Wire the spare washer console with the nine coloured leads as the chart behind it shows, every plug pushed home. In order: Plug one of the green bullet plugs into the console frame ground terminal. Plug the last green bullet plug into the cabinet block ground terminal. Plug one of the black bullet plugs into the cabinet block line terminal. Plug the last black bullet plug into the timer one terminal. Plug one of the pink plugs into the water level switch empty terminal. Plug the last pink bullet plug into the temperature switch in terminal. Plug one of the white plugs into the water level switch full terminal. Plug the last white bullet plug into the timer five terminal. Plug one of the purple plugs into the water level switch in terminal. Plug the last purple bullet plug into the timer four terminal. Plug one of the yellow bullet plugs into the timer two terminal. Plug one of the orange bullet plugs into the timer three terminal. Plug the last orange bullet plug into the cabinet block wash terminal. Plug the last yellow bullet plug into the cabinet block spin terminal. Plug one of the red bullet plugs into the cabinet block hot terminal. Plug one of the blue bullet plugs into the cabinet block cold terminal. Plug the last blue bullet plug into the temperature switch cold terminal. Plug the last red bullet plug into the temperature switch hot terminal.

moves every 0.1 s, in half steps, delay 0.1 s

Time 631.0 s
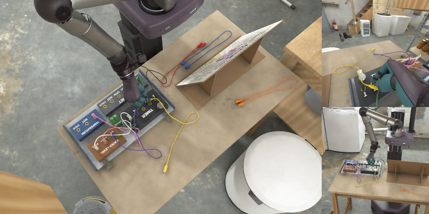C567 R472767373550586497492501400000t508546622i519545624m507544574r490540565l479540559e422641388

Ri500507502
Ri500506502
Rt503497501i501505502m500500499
Rt503498501i501505502m500500498r500500498l500500499
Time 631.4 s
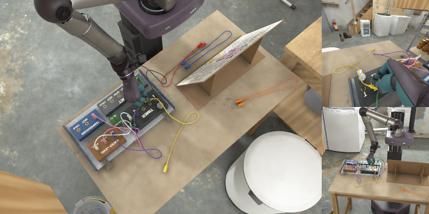C567 R472767373550586497492501400000t509546621i519544623m507544574r490540565l479540559e422641388

Ri501505502m500500497l500500498
Rr500500497l500500498
Rm500500498r500501498l500500498
Ri501504502
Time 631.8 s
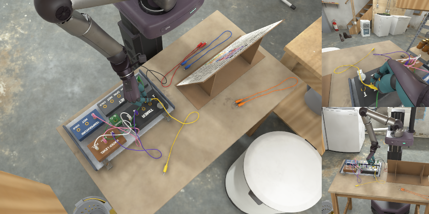C567 R472767373550586497492501400000t509546621i520545624m507544571r490540563l479540557e422641388

hold
hold
hold
hold
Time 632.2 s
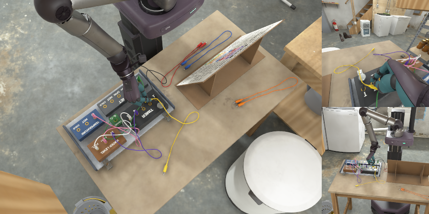C567 R472767373550586497492501400000t509546621i521545624m507544570r490541562l478540556e422641388

Rt502497501
hold
hold
Rt502498500m500500499
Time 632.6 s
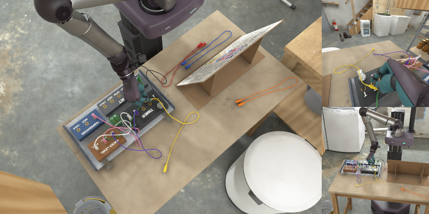C567 R472767373550586497492501400000t509546621i521545624m507544570r490541562l478540556e422641388

Ri501504501r500500499
Rl500500499
R499492502t501497501i501505502
R493476503t502491502i501511504m500500502r500500501l501500501
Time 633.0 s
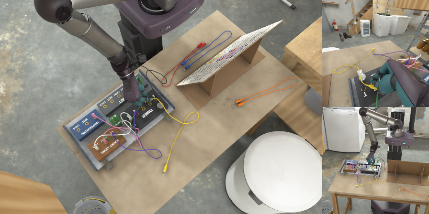C567 R472767373550586497492501400000t509545621i521544623m507544569r490541562l478540556e422641388

R486454502t502484502i500519504m500500504r500499503l500500502
R482432502t501484502i499519503m500500505
R478414499499504504500t501490501i498514501r500499503l500500502
R480400493498510513500t501496501i497510500r500500502
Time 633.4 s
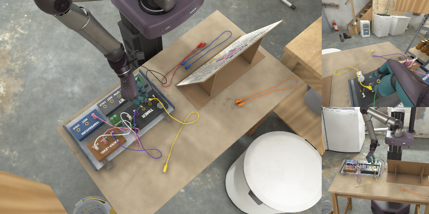C567 R470761373550586497492501400004t511531623i521558628m507544573r490540564l478540557e423633391

R482394484497516525500t502499500i498508499
R483396478497518535500t502500501i498506499l501500501
R485402477498516540500i499502498
R483412476498514545500i498499498
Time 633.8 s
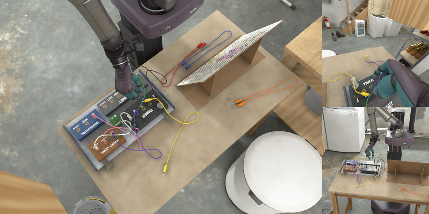C567 R466744370539592493484499401013t513527623i518566628m507544574r490540566l479539559e436612397

R482422473498512548500t501501500
R484432471500508549500
R485438470503506548500t501501500
R488444469503504548500i499500500
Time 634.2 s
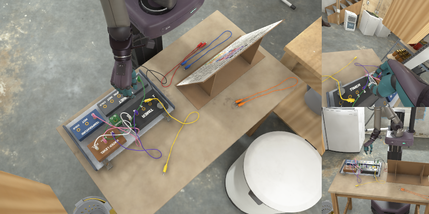C567 R462731366513599490478493403012t514528624i516565626m507544574r490540566l479539559e459595403

R493448465503504548500
R497454463504502550500
R503458458504502550500
R511464456507500549500
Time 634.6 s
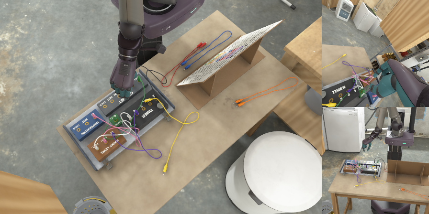C567 R459722360484598491479488403011t514529624i515565626m507544574r490540566l479539559e479588409

R524470453510500549500
R539474449510498549500e588510486
R563480449512494545500
R594488454516488540500
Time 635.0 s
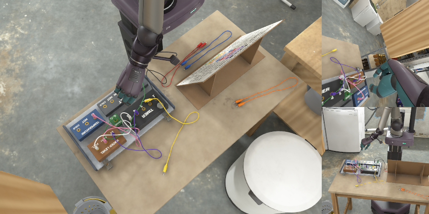C567 R461716352458591495483487402011t514529624i515565626m507544574r490540566l479539559e494588409

R615498466519482533500
R620506482518476523500
R610510497515474513500
R590510505513476506500
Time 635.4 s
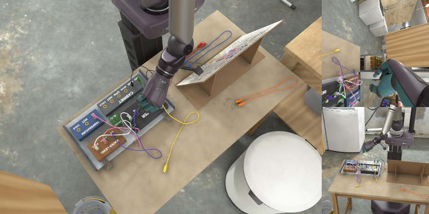C567 R478714345440580498494494400011t514529624i515565626m507544574r490540566l479539559e507591408

R566508507508482503500
R535504505504490501500
R515502503
hold
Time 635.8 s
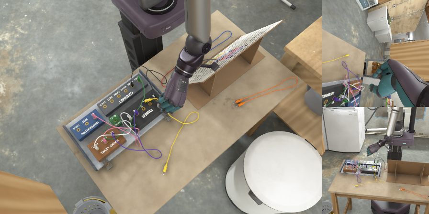C567 R491716346438578496506499400011t514529624i515565626m507544574r490540566l479539559e511592409

hold
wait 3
R494500501
hold
R494500501
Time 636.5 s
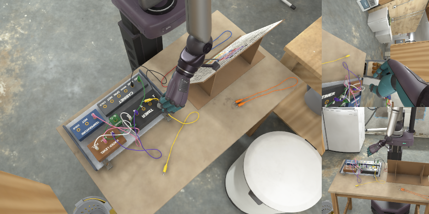C567 R491716346438579496506500400011t514529624i515565626m507544574r490540566l479539559e511592409

hold
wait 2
B495497500
B485491500
R493498503 B472484500
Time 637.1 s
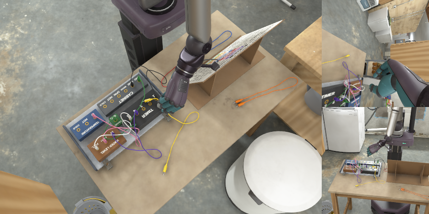C567 R491716346438578496506500400011t514529624i515565626m507544574r490540566l479539559e510592409

B461478500
B453473500
B448470500
B447470500
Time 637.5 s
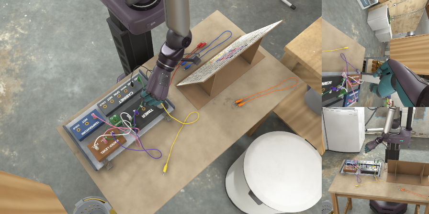C567 R473716353438578496506500400011t514529624i515565626m507544574r490540566l479539559e493592415

B451472500
B457475501
B466480501
B477487500
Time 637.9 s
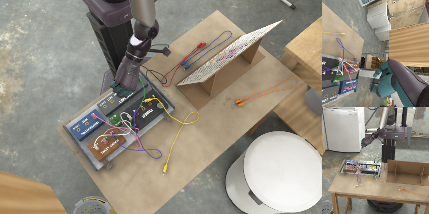C567 R450716361438579496506499400011t514529624i515565626m507544574r490540566l479539559e471592424

B489494500
hold
hold
hold
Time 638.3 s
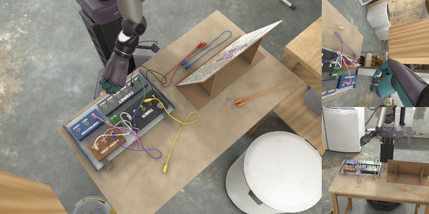C567 R443716364438579496507500400011t514529624i515565626m507544574r490540566l479539559e464592427

hold
hold
R508514506
R519530511
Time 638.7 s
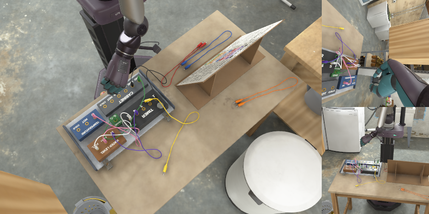C567 R444716364438579496507500400011t514529624i515565626m507544574r490540566l479539559e464592426

R533550516
R543564519
R554578524
R559588527
